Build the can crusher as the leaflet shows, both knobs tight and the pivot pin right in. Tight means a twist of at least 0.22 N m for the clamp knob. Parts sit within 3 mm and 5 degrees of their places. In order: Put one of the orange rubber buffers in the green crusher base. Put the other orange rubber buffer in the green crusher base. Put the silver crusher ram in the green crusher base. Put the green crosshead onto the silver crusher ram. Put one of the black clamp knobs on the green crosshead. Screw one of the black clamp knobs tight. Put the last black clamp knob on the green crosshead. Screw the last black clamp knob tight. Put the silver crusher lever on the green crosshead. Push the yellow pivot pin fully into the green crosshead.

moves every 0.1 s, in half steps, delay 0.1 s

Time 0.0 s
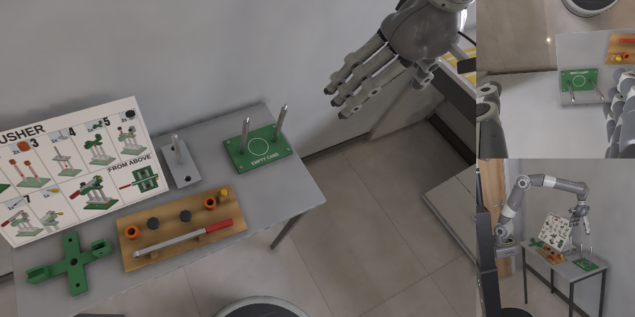C561 R573592343500600500405500469152t500408676i530590678m500590678r470590678e556511247

hold
B502500494
B508500480
B515500462
R503502504 B521499448
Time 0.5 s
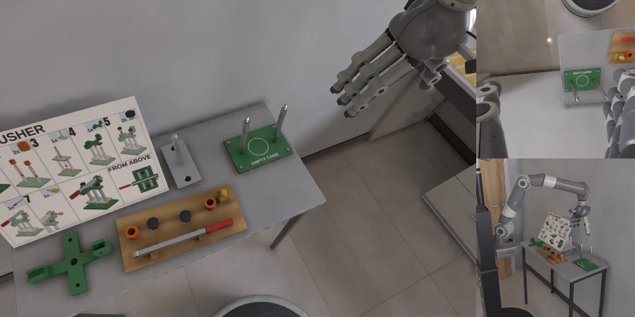C561 R579592344500600500404500473152t500408676i530590678m500590678r470590678e557511248

R504502501 B523499441
R504500499 B523499442
B520499449
B515499462
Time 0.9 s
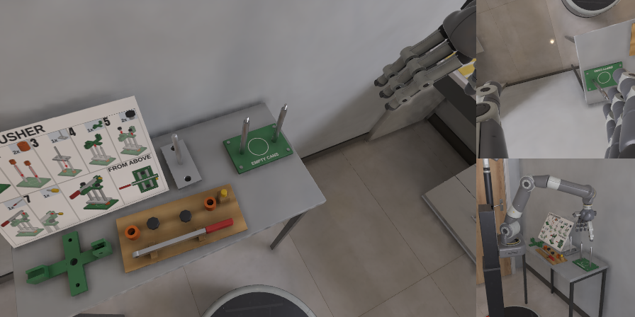C561 R603592346500600500400500490152t500408676i530590678m500590678r470590678e564511255

B507500481
R498498498
R494498499
R496500501
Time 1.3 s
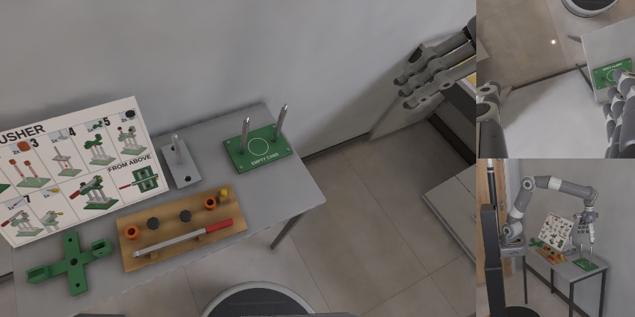C561 R610592345500600500400500495152t500408676i530590678m500590678r470590678e568511257

hold
hold
hold
hold
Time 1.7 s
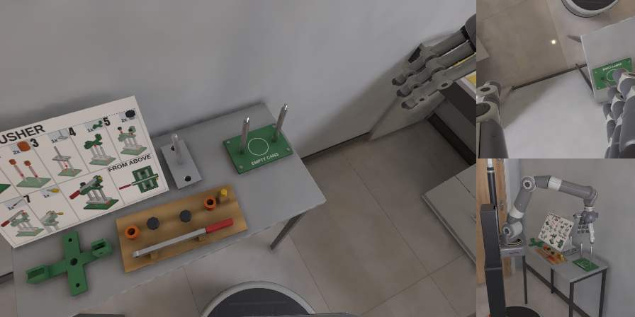C561 R609592346500600500400500495152t500408676i530590678m500590678r470590678e567511257

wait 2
Ri500501500r500501500
Ri500508497r500508497
Ri500517491r500517491
Ri500528483r500528483
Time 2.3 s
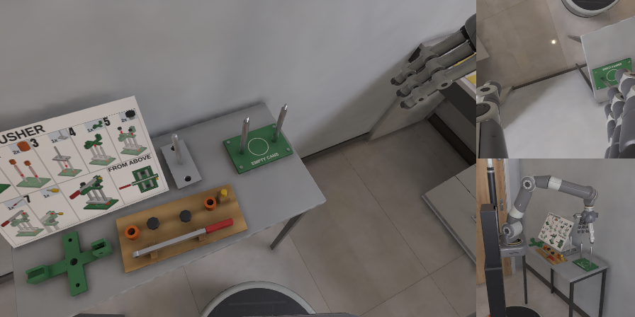C561 R609592346500600500400500495152t500408676i530595677m500590678r470595677e567511257

hold
Ri500516489r500515489
Ri500508493r500508493
hold
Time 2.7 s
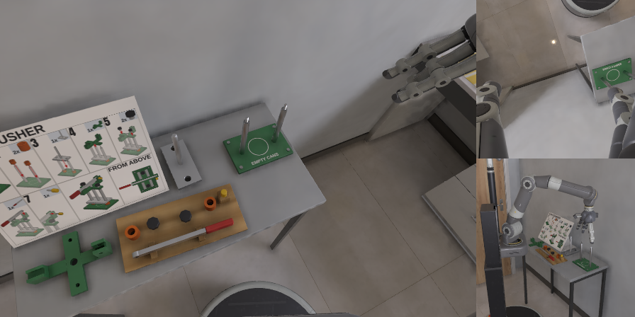C561 R609592346500600500400500495152t500407676i530622659m500590678r470621660e567511257

hold
R485498494500498500500t500506500m500494500
R466498489500496500500t500512500m500488500
R436506482500494500500t500511500m500489500
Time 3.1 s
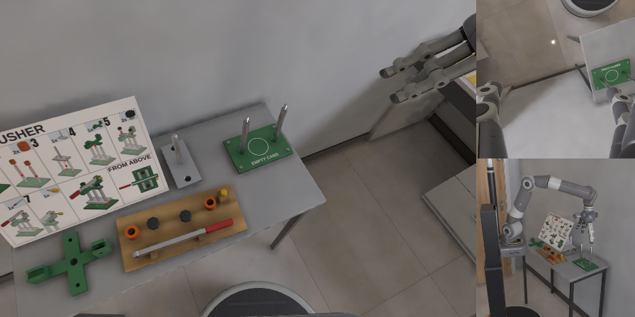C561 R607592345500600500400500494151t500411676i530622660m500586679r470625657e567510256

R413520476500490500500t500510499m500490499
R398532470500488500500t500508499m500490499
R389540466500486500500t500507500m500489500
R387544466500482500500t500506500m500488500
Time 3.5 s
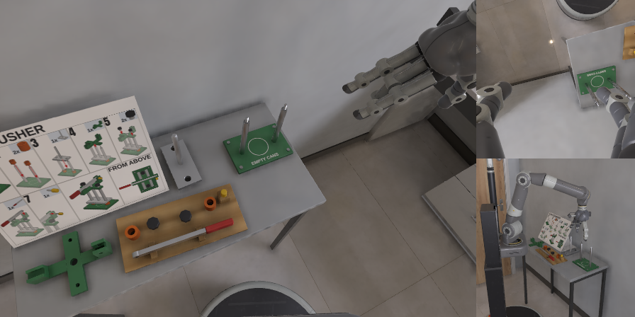C561 R587598339500600500401500486124t500424676i530622660m500571678r470625657e559506249

R387544468498480502500t500507500m500488500
R389546468498478502500t500508500m500488500
R389546468500476500500t500508499m500488500
R389546466500474500500t500508499m500488500
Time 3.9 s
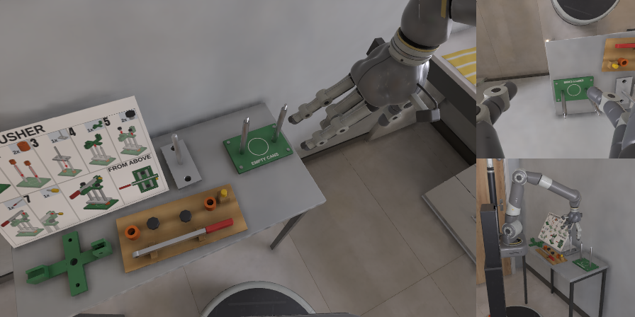C561 R562608332500600500404500471101t500432676i530622660m500556678r470625657e550503241

R389548466500470502500t500509500m500488500
R391550467500468502500t500509500m500488500
R389550468500466502500t500510500m500488500
R389550468498466502500t500510500m500495500
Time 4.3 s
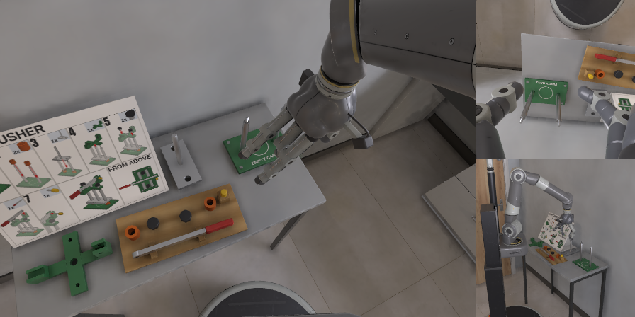C561 R538619324501600500414501449077t500441676i530622660m500542678r470625657e545502238

R389550468498464502500t500510500m500495500
R391552467500464502500t500512500m500496500
R391552467500464502500t500512500
R391552467500466502500t500512500
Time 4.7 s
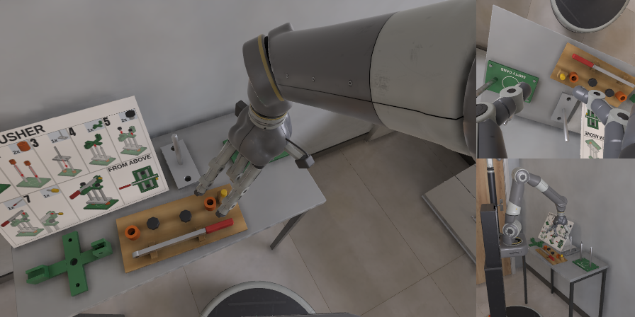C561 R514630317501600500431500428058t500453676i530622660m500535678r470625657e543503242

R392554469500468502500t500503500m500493499r500499501
R392554469500468502500t500511498i500499500m500480495r500494505
R392554469500470502500t500502500i500503497m500498500r500500501
R392556469500474502500t500503500i500505496m500507501
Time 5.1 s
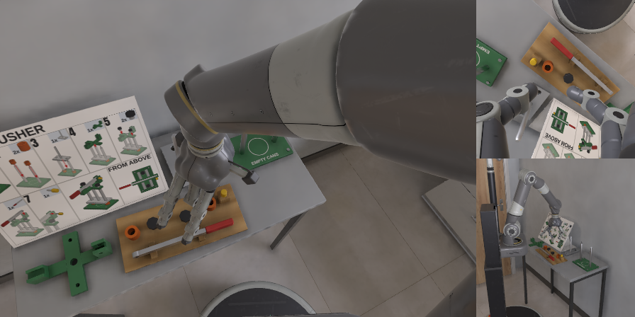C561 R489642310501600500451500413036t500463675i530619662m500523676r470622659e539506254

R392556469500476502500i500508493r500503497
R392556469500478502500i500505496m500506501
R394558469502480502500i500501499
R396560470502484502500
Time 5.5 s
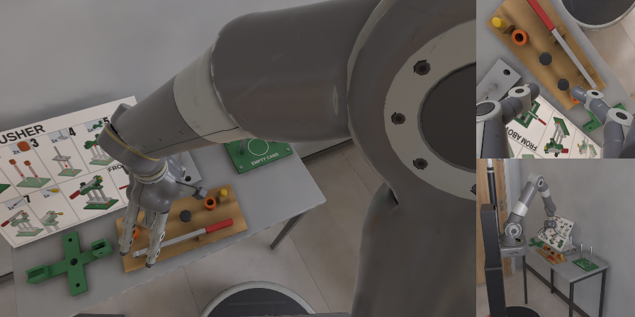C561 R465655303501600499467500405045t500464676i530625657m500533678r470624657e528514269

R398560472500486502500
R409560474500488502500
R426558480500490502500
R455546487
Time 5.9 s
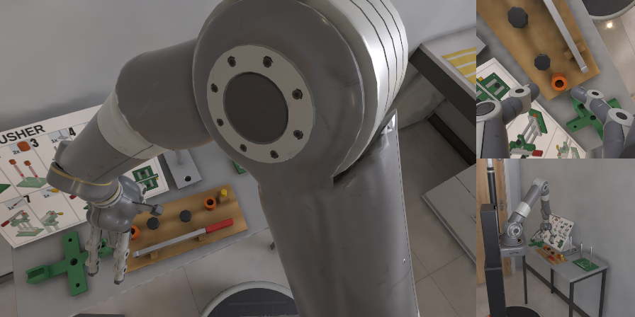C561 R444669296501600499477500403046t500464676i530625657m500533678r470624657e511526278

R483536497502498502500
R498518502
R500504502
hold
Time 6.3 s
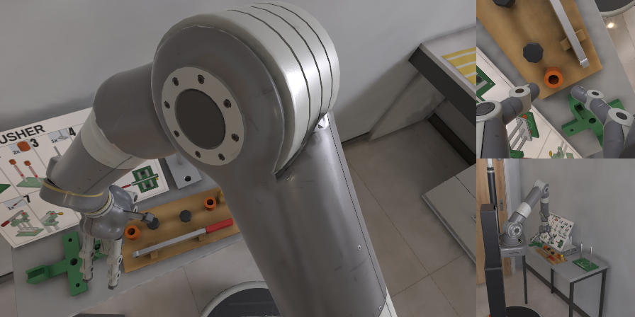C561 R440675295501600500479500402046t500464676i530625657m500533678r470624657e503532281

hold
hold
R502512502
R505524503
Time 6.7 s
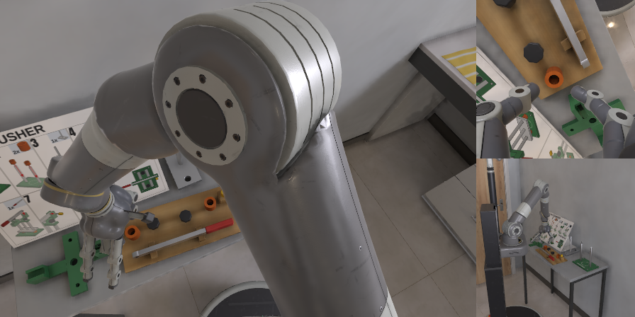C561 R440675295500600500479500402046t500464676i530625657m500533678r470624657e503532281

R505536503
R504542501
R502536500
R500524500
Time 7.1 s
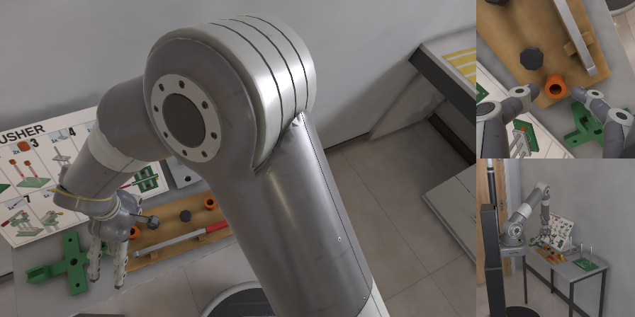C561 R441684296501600500479500402046t500464676i530625657m500533678r470624657e501536283

R500510498
hold
hold
Rt500504500m500496500
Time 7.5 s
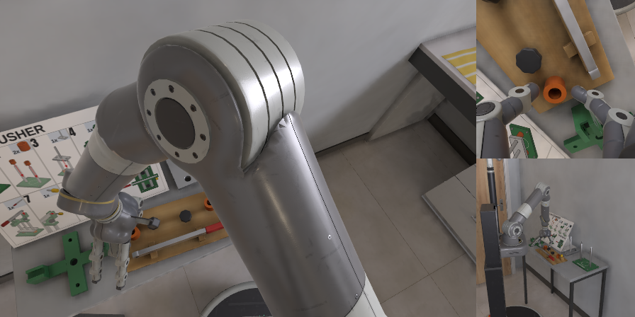C561 R441686296500600500479500402046t500464676i530625657m500533678r470624657e499538284

Rm500495500
Rt500504500m500495500
Rt500504500m500495500
Rt500504500m500495500
Rt500504500m500495500
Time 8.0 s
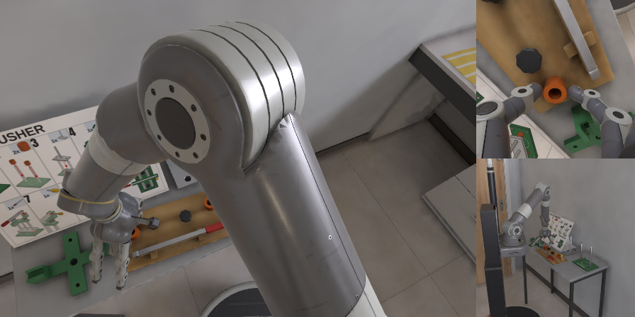C561 R441686296500600500479500402036t500469676i530625657m500528678r470624657e499538284

Rt500504500m500495500
Rt500501500m500498499
R500498500t500502499i500497503m500496498r500497503
R500484500i500494505r500496504
R500470502t500503499i500494505m500495499r500494505
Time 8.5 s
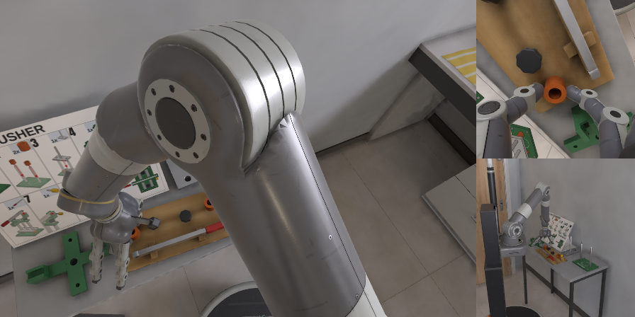C561 R441686296500600500479500402030t500471676i530624657m500525678r470624657e499538284

R500462500i500495504r500492506
R500464500i500494504r500492506
R500480500
R500494500i500495504r500495504
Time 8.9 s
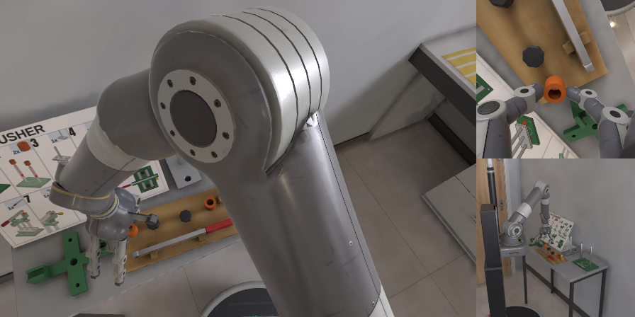C561 R441678296500600500479500402029t500471675i530617663m500524678r470616664e503533282

hold
Ri500497502
R502498500i500499501
R507486507500504500500
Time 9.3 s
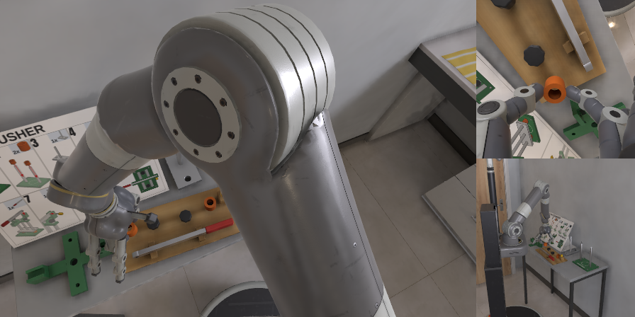C561 R441678296500600500479500402029t500471675i530612667m500524678r470611668e503533282

R519474515500510500500i500499500
R537460528498516500500i500501499
R556450544498524500500
R573446559500532500500i500499500
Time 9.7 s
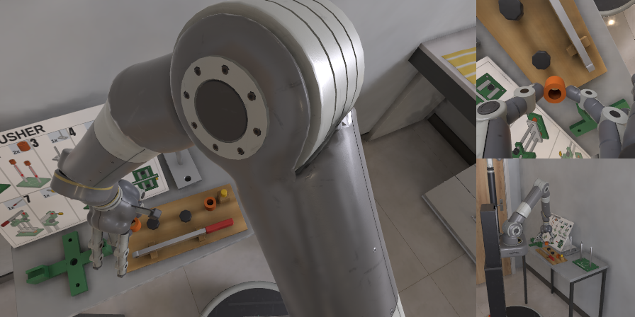C561 R445672299500600500472500404029t500471675i530611668m500524678r470611668e508529281

R582446566500540500500
R584448567500550500500
R582450568500556500500
R579454564500560498500
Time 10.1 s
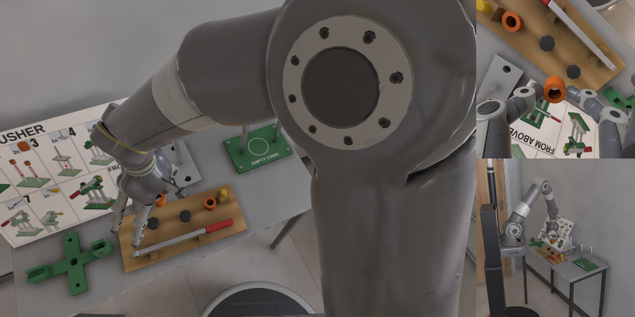C561 R462660313499600500444500417029t500471675i530610668m500524678r470611668e522521277

R575458561498564498500
R570462557500564498500
R568466554500564498500
R565468550500564500500
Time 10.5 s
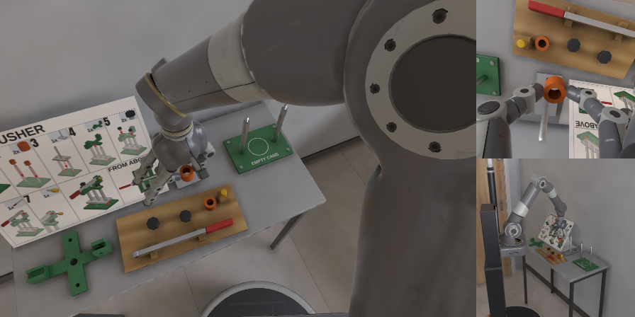C561 R479651327500600500412500452029t500471675i530610668m500524678r470611668e530516273

R563468552500564500500
R565470552500564498500
R564470554500564498500
R566470554500564500500
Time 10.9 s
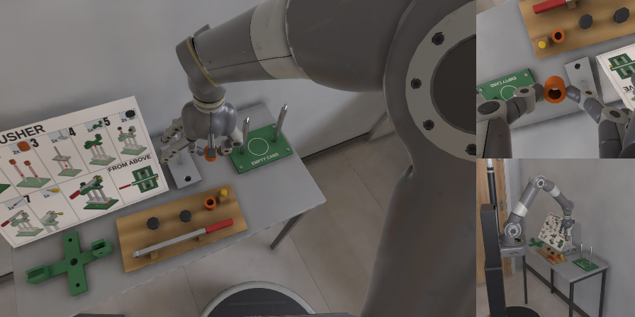C561 R493644338500600500400500500029t500471675i530610668m500524678r470611668e534515271

R570470555500564500500
R575470559500564498500
R577470562500562498500
R582470570500558500500
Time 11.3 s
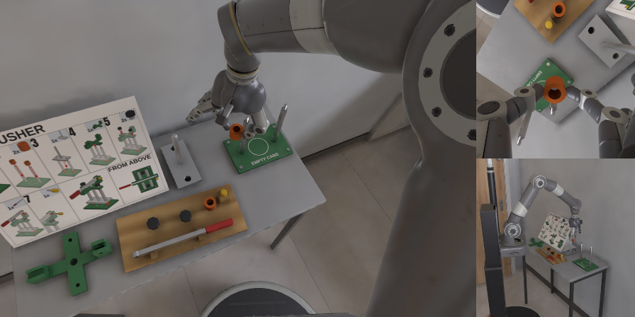C561 R509637351500600500413500549029t500471675i530610668m500524678r470611668e537515272

R589472573500554500500
R593476574502548500500
R591486572502540500500
R581504564500532500500
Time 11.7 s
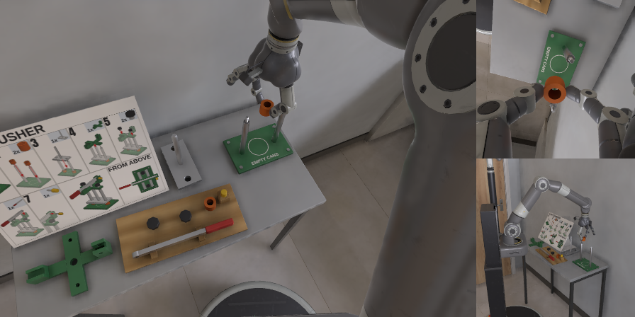C561 R528631366500600500440500580029t500471675i530610668m500524678r470611668e541519278

R565522552500524498500
R535530531502514498500
R510530511502506500500
R500518500
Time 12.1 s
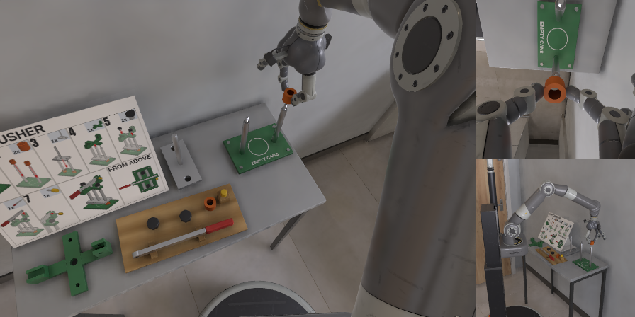C561 R542634378500600499457501590029t500471675i530610668m500524678r470611668e544526287

hold
hold
hold
R495512497
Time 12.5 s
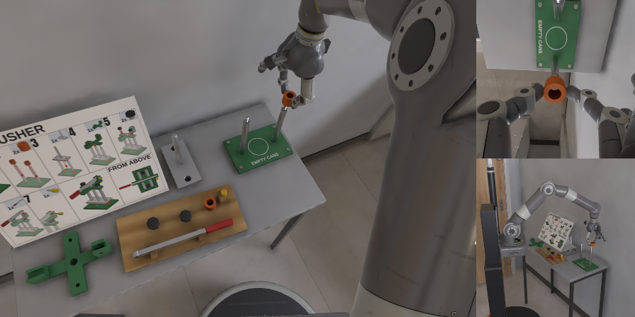C561 R542637378500600500458500591029t500471675i530610668m500524678r470611668e544527288

R491524495
R493530497
R498532500502500500500
R502534500
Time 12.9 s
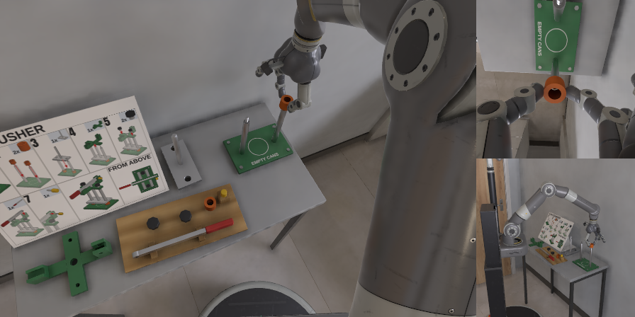C561 R541641377500600500457500590029t500471675i530610668m500524678r470611668e544528289

R502536500499500504500
R502542502493500517500
R507546503485500533500
R509546503481500544500
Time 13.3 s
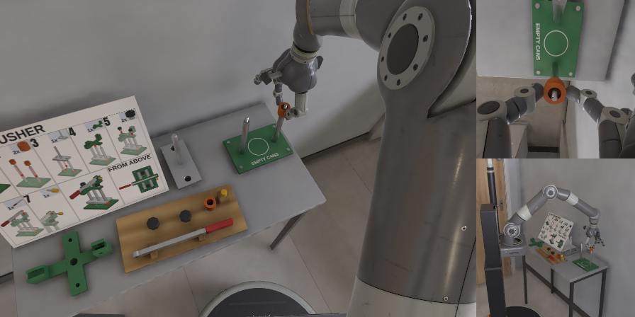C561 R541649377495600498457500590029t500471675i530610668m500524678r470611668e547532293

R509540503479500546500
R507536503480500548500
R507540503478500550500
R509546503478500548500
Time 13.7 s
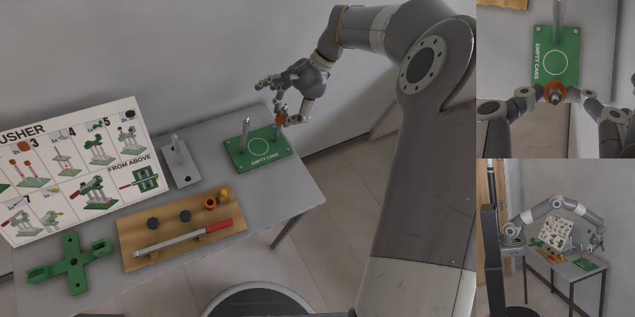C561 R542658378463591482457500590029t500471675i530610668m500524678r470611668e563548303

R507554503481502542500
R502572502488502526500
R500584500
R498578500
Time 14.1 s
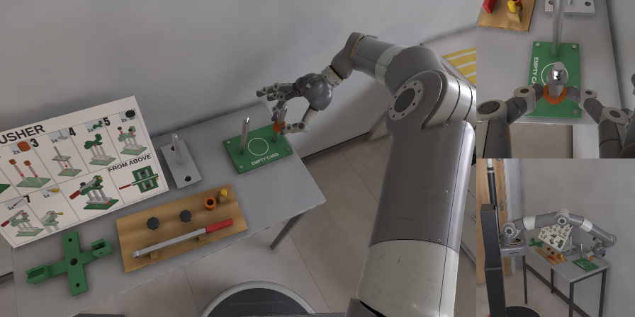C561 R543670378439574471457500590029t500471675i530610668m500524678r470611668e574573311

R500564500
R502544500
R500526498
R500512500
